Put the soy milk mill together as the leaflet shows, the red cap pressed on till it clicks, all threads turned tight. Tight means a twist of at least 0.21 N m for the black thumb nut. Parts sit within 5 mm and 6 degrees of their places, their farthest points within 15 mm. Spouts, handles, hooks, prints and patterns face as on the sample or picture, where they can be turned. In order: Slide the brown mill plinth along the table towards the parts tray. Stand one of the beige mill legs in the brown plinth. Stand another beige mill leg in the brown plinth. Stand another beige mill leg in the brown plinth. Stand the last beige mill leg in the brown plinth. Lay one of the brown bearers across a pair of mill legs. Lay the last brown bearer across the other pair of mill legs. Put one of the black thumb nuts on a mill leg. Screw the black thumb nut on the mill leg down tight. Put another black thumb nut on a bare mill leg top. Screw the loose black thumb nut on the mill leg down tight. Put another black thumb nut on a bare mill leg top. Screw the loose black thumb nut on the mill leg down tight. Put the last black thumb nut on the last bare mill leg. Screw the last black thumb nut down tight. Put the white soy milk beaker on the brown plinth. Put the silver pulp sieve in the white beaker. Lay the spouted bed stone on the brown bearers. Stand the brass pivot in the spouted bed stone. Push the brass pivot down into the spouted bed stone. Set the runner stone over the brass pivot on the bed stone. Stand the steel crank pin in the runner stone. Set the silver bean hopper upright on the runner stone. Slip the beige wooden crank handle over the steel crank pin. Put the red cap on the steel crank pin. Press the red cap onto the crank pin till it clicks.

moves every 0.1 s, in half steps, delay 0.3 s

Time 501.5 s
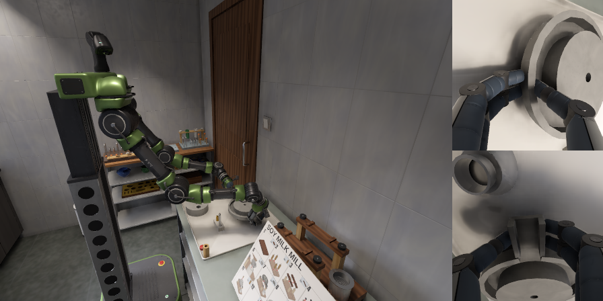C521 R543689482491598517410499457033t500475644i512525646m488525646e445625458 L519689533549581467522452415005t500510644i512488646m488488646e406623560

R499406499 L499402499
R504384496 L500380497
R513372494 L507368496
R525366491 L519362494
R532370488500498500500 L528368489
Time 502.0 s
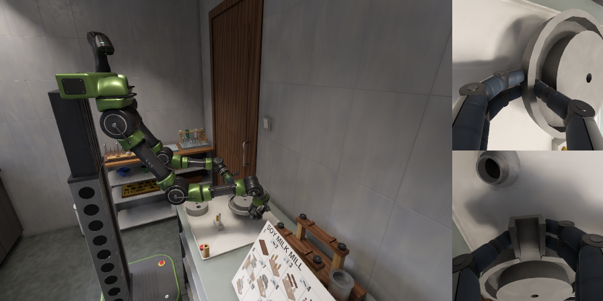C521 R543676482491598517410500457033t500475644i512526646m488526646e445625458 L519676533548581467522453415005t500510644i512488646m488488646e402626560

R541376482 L535374485
R546382480 L542382481
R549396477 L544394480497500497500
R548412479 L544412480
R541434482 L536434484
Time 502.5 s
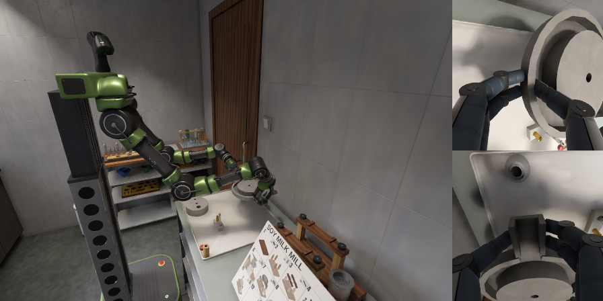C521 R552649479491598517410499456033t500475644i512526646m488526646e455618457 L528649529549581468522453415005t500510644i512488646m488488646e408622559

R530454486 L528454489
R518472490 L515470492
R506482495
R499486499500500497500
hold
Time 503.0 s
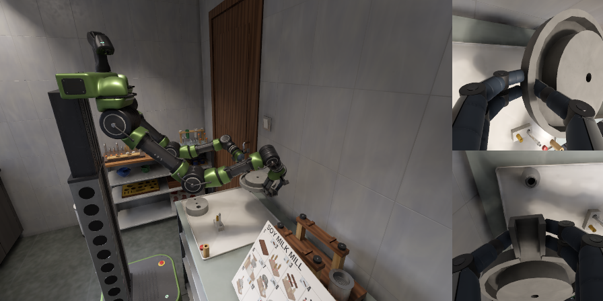C521 R560639475491598517410499456033t500475644i512526646m488526646e465609456 L535639526549581468522452415005t500510644i512488646m488488646e417615557

hold
hold
B500497500
Rt500534484i500471488m500470488 B500487500
B499472500
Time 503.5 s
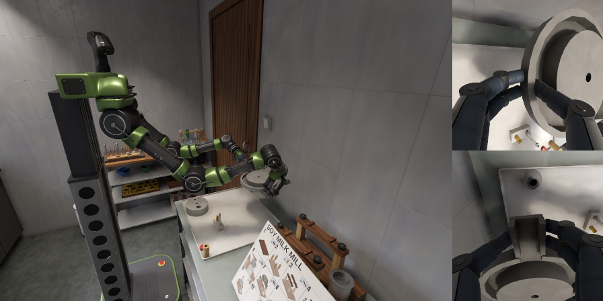C521 R560639475492598517410500456033t500475644i512526646m488526646e465609456 L536639526549581468522452415005t500510644i512488646m488488646e417614557

B499459500
Li500527487m500530483 B498451499
B498448499
B498450499
B499458500
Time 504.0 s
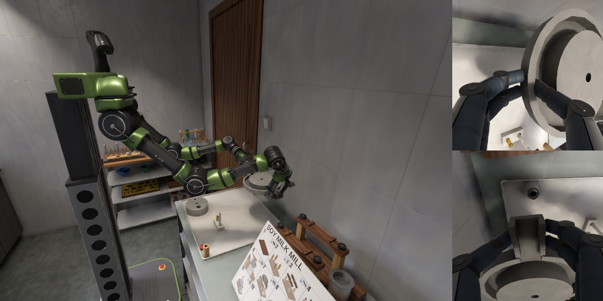C521 R567639459492598517410500456033t500475644i512526646m488526646e470609442 L542639509549581467522452415005t500510644i512488646m488488646e423614543

B499470500
B500485501
B500493501
B500489500
B500476500
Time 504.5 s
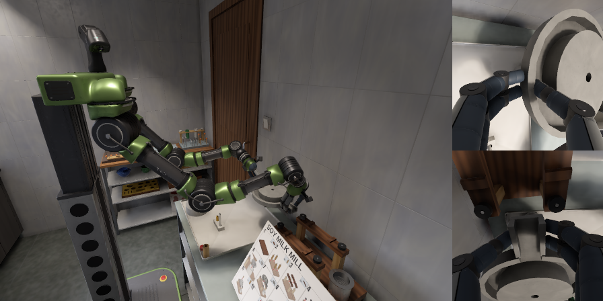C521 R573639443491598518410500456033t500475644i512526646m488526646e477609424 L548639493549581468522453415005t500510644i512488646m488488646e429615526

B501463500
B502453499
L501490483500500500500 B502445499
B502441499
B501441500
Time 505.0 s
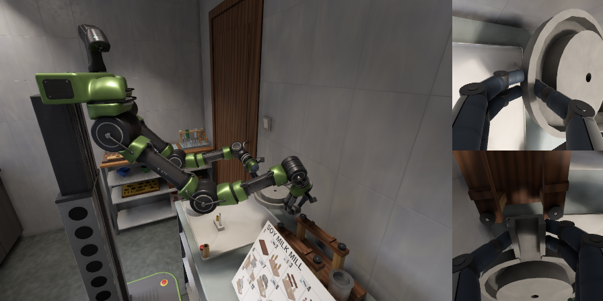C521 R577638432492598517410500456033t500475644i512526646m488526646e483609412 L553639483549581467522452415005t500510644i512488646m488488646e435614513

B501445500
B501450500
B502457500
B501467500
B501478500
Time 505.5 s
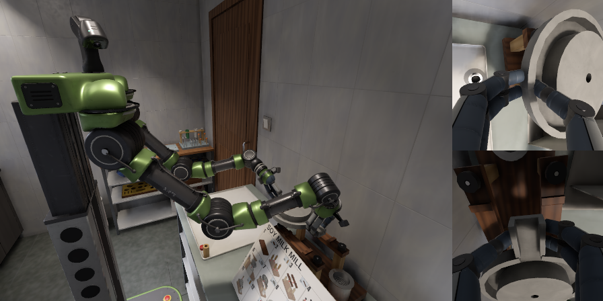C521 R590639402492598518410500457033t500475644i512526646m488526646e494609385 L566639453549581468523453415005t500510644i512488646m488488646e446614487

B500490500
hold
hold
hold
hold
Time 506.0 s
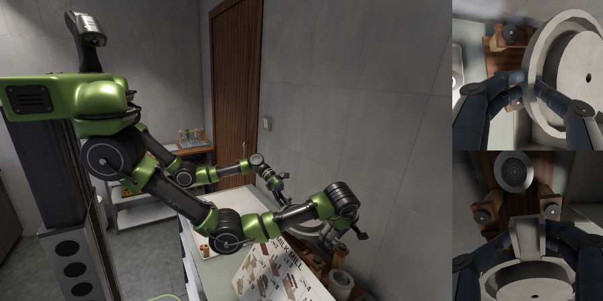C521 R594639395491598518410500457033t500475644i512526646m488526646e498609376 L570639445549581468523453415005t500510644i512488646m488488646e451615478

hold
hold
Rt500533485i500470488m500470487
hold
hold
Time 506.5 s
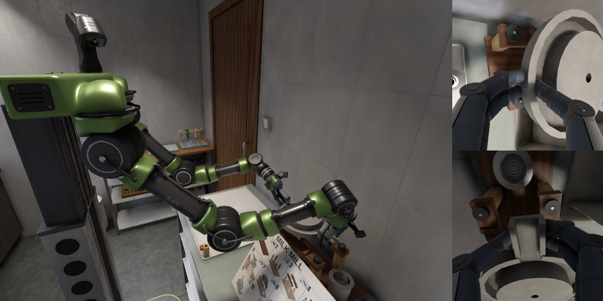C521 R594639395492598518410500457033t500475644i512526646m488526646e498609376 L569639445549581468523453415005t500510644i512488646m488488646e451614478

Lt500470480i500526487m500531482
hold
hold
R502490496500500500500 L500490497500500500500
R510494493 L506494495
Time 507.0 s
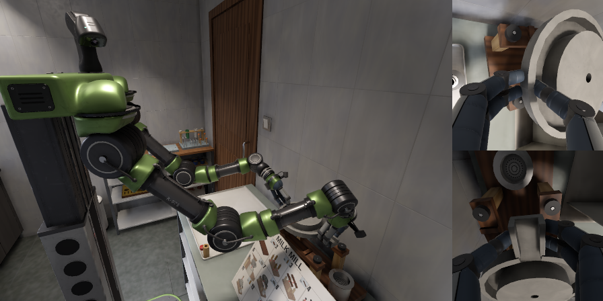C521 R594639396492598517410500456033t500475644i512525646m488525646e498609376 L569639446549581468523452415005t500510644i512488646m488488646e451614478

R520506490499500501500 L516504491499500501500
R526518484 L522516488
R526528484499500501500 L523524487497500503500
R522530486 L519528488
R512524492500500500500 L509522495t500468478i500527486m500528485
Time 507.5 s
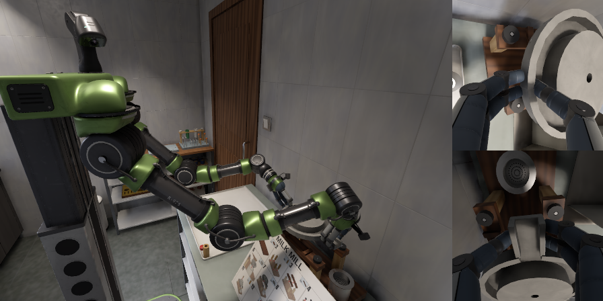C521 R597642394490598517410499456033t500475644i512525646m488525646e501606376 L573642444548582468524453415005t500510644i512488646m488488646e454611477

R503514494500500500500 L500514500
R496502498
L490494504
hold
L491486502
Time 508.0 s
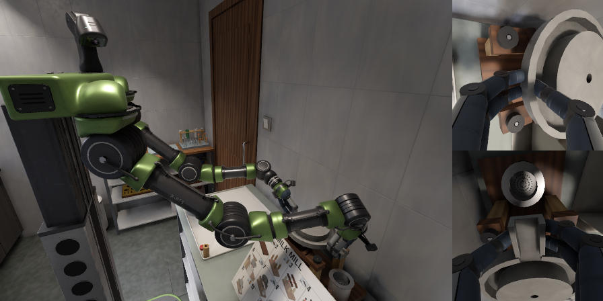C521 R601649392489598517410498456033t500475644i512525646m488525646e504603375 L576649442547582468525453415005t500510644i512488646m488488646e458608476

hold
R494488500 L491486502
R496494501 L491494502
R496502501 L490500504
R496506501 L490504504499500499500
R494504500 L493502504
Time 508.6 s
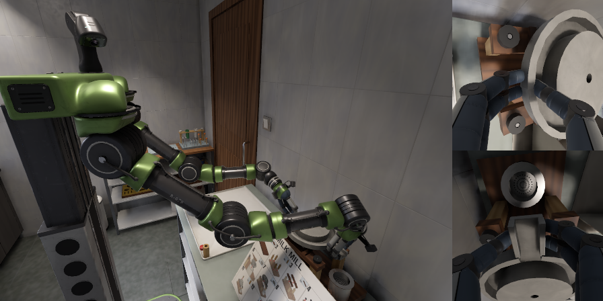C521 R601649392489598517410498456033t500475644i512525646m488525646e503603375 L576649442547582468525453415005t500510644i512488646m488488646e458607476

R494502500 L493502504
R494502500 L491500502
R494502500 L490500504
R494500500 L490498504
R494496500 L490494504
